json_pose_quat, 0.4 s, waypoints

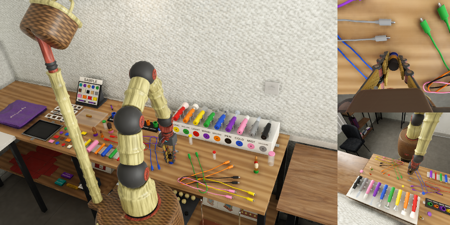R 479 102 32, -1 0 -100, 3 -100 0, 23. Base. Camera -702 -671 1319, 70 44 -57, 46 -88 -11
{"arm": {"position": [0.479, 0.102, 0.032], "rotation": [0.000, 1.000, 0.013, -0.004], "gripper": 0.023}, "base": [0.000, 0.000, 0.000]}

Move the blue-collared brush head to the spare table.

{"arm": {"position": [0.480, 0.058, 0.074], "gripper": 0.021}}
